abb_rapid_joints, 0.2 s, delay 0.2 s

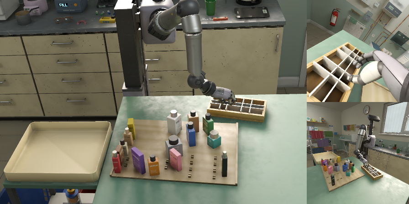R joints 145 37 -50 116 100 -53 -133, 366 -411 73, 22 30 -93, 96 -21 16, 28, tips 12 16 105, 20 57 105, 5 57 105, -8 33 55. Torso joints 816. Base. Camera 268 -1876 1102, -13 81 -57, 99 10 -8
MoveAbsJ [144.5,37.0,-50.0,115.5,100.0,-52.7,-132.5], vmax, fine, tool0;
g_MoveTo 28.0;
Set_thumb [12.2,16.5,104.8];
Set_index [19.8,57.1,104.8];
Set_middle [5.3,57.1,104.8];
Set_ring [-8.3,33.4,55.3];
Set_torso [816.0];
Set_base [0.0,0.0,0.0];

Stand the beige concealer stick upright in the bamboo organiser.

MoveAbsJ [154.5,20.2,-59.6,120.0,89.5,-56.9,-114.5], vmax, fine, tool0;
g_MoveTo 24.0;
Set_thumb [12.3,20.6,104.8];
Set_index [19.7,57.2,104.8];
Set_middle [5.3,57.2,104.8];
Set_ring [-8.3,33.5,54.8];
Set_base [0.2,0.2,0.0];
